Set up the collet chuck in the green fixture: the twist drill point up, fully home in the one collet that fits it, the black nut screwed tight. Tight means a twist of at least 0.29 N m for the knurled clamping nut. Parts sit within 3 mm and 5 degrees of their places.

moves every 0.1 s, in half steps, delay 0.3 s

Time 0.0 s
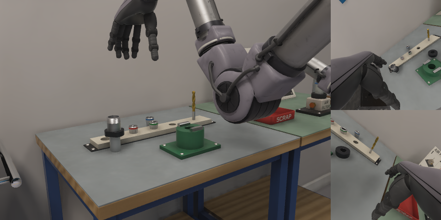C514 R581557508500600500444500583096t515488623i526605624m505606625r484606622l460602603e627537420 L487510432500600500556500417096t515512623i526395624m505394625r484394622l460398603e536525380

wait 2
Rr501490501l500498501
Rr504458494l505476507
Rr505437467l511447495
Rr504448447l512439467
Rr501477457l507461453
Rr500496479l502489465
Rr500499493l499502485
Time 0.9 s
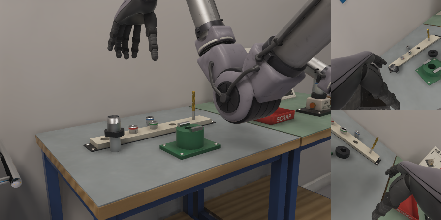C514 R581557508500600500444500583096t515488623i526605624m505606625r488563614l466575610e627537420 L487510432500600500556500417096t515512623i526395624m505394625r484394622l460398603e536525380

Rr500500495l500501494
R500482500t500503501i500497501m500496500r500501496
R500454500t500505501i500495501m500495500
R500442500m500495500
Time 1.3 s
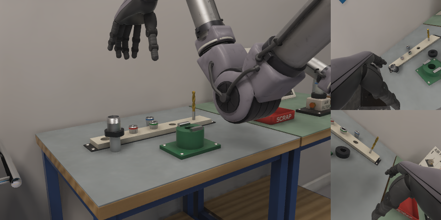C514 R581557508500600500444500583096t515488623i526605624m505606625r489539570l473537563e627537420 L488510432500600500556500417096t515512623i526395624m505394625r484394622l460398603e536525380

R500446500t500504501i500495500m500495500
R500464500t500504501i500499500m500498500
Rt500512502i500495501m500495500r500500498l500501498
Rt500501500i500499500m500499500r500500499l500501500
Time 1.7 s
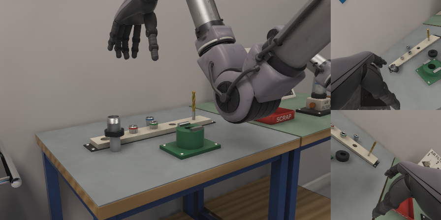C514 R581549508500600500444500583094t515492624i525600626m505602625r489540566l473537560e625535422 L487510432500600500556500417096t515512623i526395624m505394625r484394622l460398603e536525380

Rt500505501i500496500m500496500r500500499l500500499
Rt500495499i500501499m500501500r500500501l500500501
Rt500497499 B500500503
Rl500500501 B500499511
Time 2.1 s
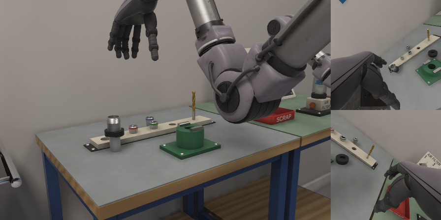C514 R581545508500600500444500583083t515499625i525596626m505597625r489540565l473538559e624534423 L488510432500600500556500417096t515512623i526395624m505394625r484394622l460398603e536525380

Ri500501500 B500498521
B500498532
B500498542
B500497551
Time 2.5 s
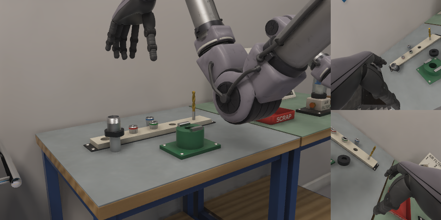C514 R578545507500600500442500582087t515496625i525597625m505598625r489540566l473538560e623534424 L486510429500600500558500418096t515512623i526395624m505394625r484394622l460398603e536525379

B500496558
B500495566
B499495571
B499495575
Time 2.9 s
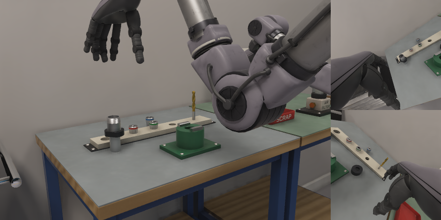C514 R559545500500600500432500573087t515496624i525598625m505598625r489540566l473538560e615534424 L478510410500600500568500427096t515512623i526395624m505394625r484394622l460398603e534525369

B500495576
B500494579
B500494578
B500495576
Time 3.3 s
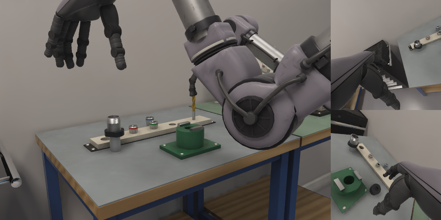C514 R534545486500600500419500559087t515496624i525598625m505598625r489540566l473538560e602534422 L472510383500600500581500441096t515512623i526395624m505394625r484394622l460398603e535526351

B500495572
B500495568
B500496561
B500497555
